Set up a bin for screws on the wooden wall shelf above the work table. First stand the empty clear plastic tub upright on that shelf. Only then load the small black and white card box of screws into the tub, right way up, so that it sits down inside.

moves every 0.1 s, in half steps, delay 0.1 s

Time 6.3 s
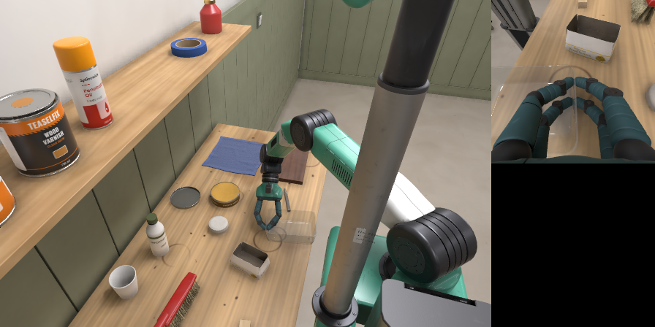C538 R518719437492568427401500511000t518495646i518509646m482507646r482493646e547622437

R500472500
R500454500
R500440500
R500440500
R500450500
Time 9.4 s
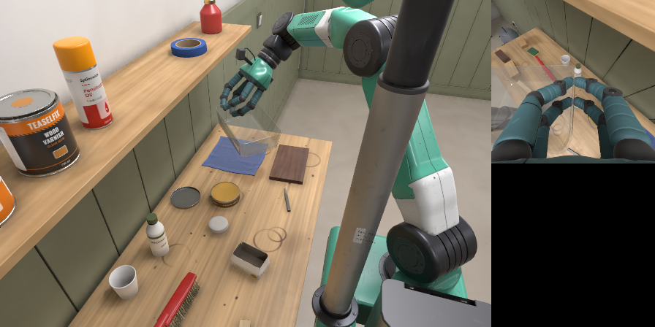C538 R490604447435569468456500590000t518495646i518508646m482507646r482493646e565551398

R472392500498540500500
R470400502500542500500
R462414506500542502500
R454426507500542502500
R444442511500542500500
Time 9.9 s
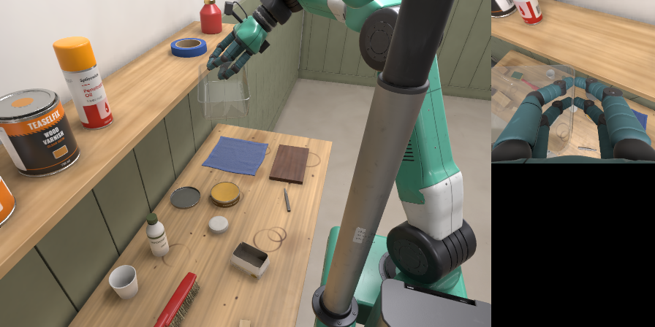C538 R481579448427568493491500600000t518495646i518508646m482507646r482493646e566545388

R434456515500542500500
R420476519500540500500
R406492525500538502500
R400508531500530502500
R404518533500520500500
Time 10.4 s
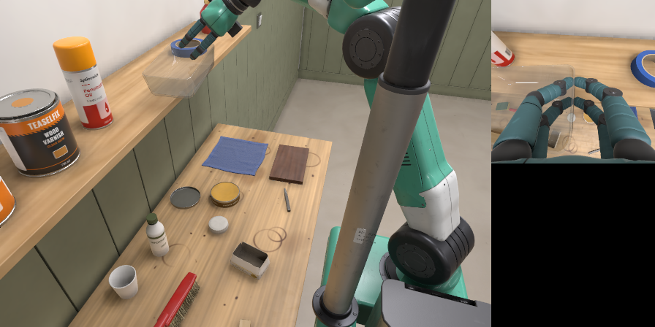C538 R462571453429568518525500597000t518495646i518508646m482507646r482493646e553551390

R416526529500510500500
R430530523
R448536515
R462544512500498502500
R474544508
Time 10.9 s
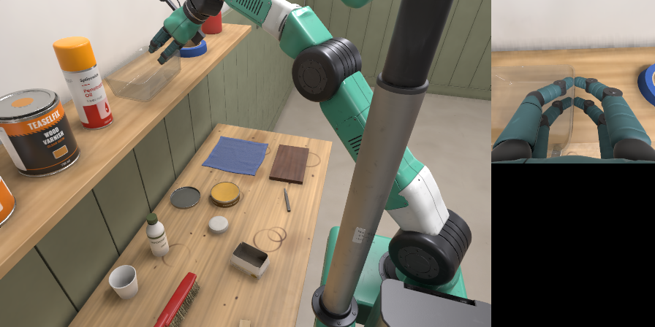C538 R445578459431569523531500595000t518495646i518508646m482507646r482493646e539564398

R484542504
R492532502
R498520500
R498518500
hold
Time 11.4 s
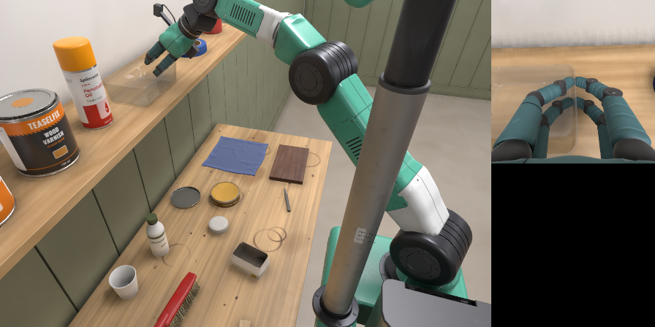C538 R441585460429567523530500595000t519495646i518509647m482506646r482493646e539564397

hold
R498508502t500509496i500487494m500490495r500511495
R498502502t500503499i500495499m500496499r500504499
R498502502t500499500i500501500m500501500r500499500
Rt500497500i500503500m500503500r500497500
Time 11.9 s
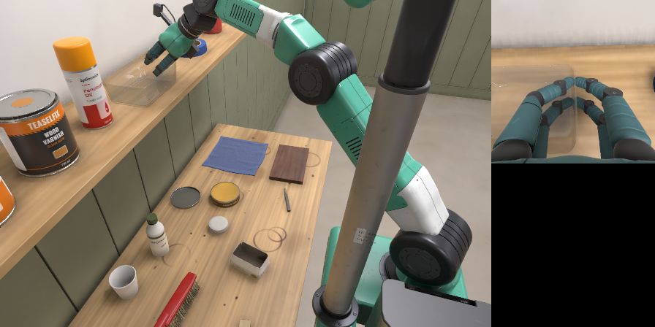C538 R441585460430568522530500595000t519495646i518509647m482507646r482492646e538565398

Rt500495500i500505500m500505500r500495500
R500500500t500481500i500517500m500518500r500482500
R504482498t500471499i500526499m500528500r500472500
R514460496t500465499i500534499m500535500r500465500
R528444492t500464500i500537500m500538500r500462500
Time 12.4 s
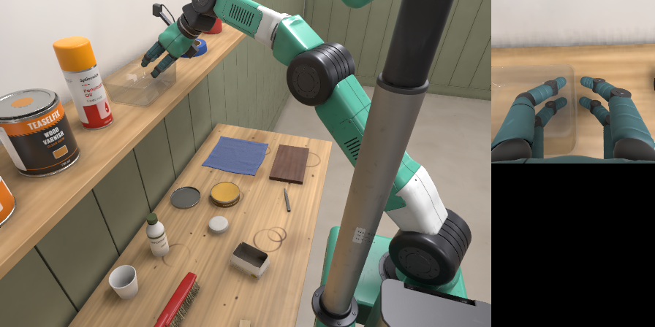C538 R441584460430568522530500595031t519477647i518524647m482522646r482477647e538565398

R542438489t500467501i500536500m500537500r500464500
R560438481t500478500
R576446475t500488500
R590470469498496496500t500493499i500504499
R596500467498488492500
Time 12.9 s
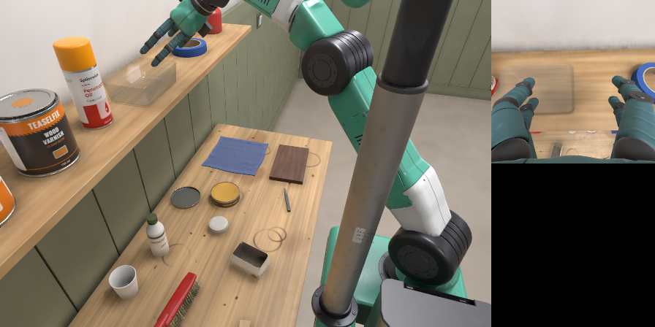C538 R453570457430568522530500595121t519432647i518569647m482569647r482431647e546557394

R594534469496480488500t500499500
R590556469496476484500
R584572469494472484500
R576582471494470484500
R562592475494468486500
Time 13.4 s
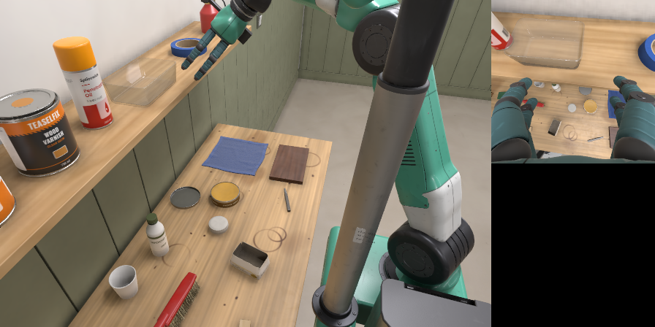C538 R476578448434575509514500599125t519429647i518570647m482570647r482430647e563544384

R548602475494466488500
R536606476494466492500
R528608476494466494500
R524610476494464496500
R522612476494466498500
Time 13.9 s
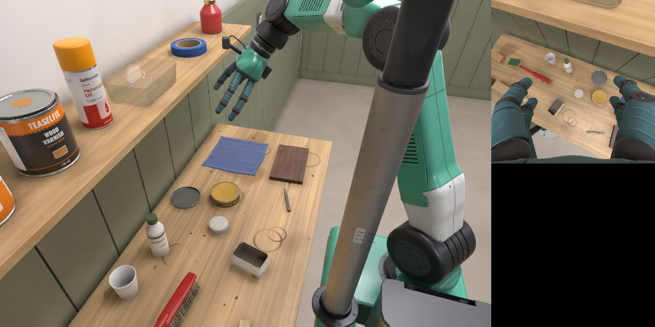C538 R489606440442580485482505598125t519429647i518570647m482570647r482430647e566545388

R522614474496466500500
R520612474496466502500
R522612472496466502500
R522610474496468504500
R524612472498470504500
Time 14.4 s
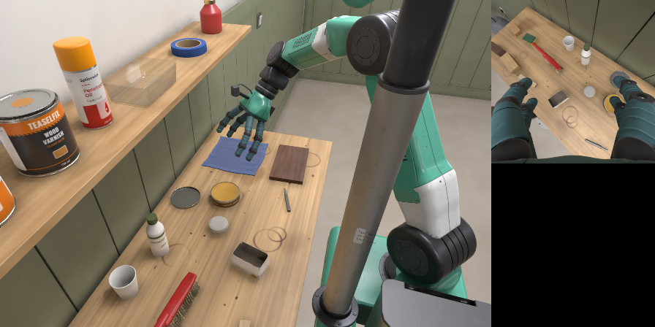C538 R495635433449579466454509588125t519429647i518570647m482570647r482430647e561552398

R524610470498470506500
R524610466498470506500
R524610466498470506500
R524610466498472508500
R526610466500472508500
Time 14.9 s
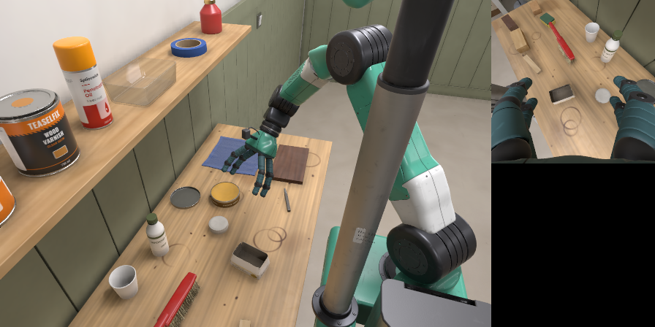C538 R501662425455575451432507573125t519429647i518570647m482570647r482430647e555563410

R526608464500474508500
R524608462500474508500
R520602464500478508500
R518598466500480508500
R508586470500486506500
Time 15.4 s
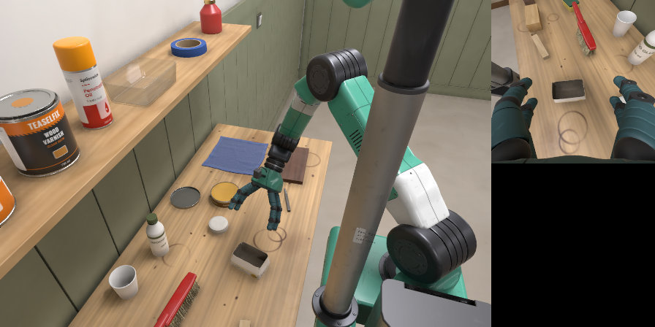C538 R507689415461571442418502557125t519429647i518570647m482570647r482430647e549580422

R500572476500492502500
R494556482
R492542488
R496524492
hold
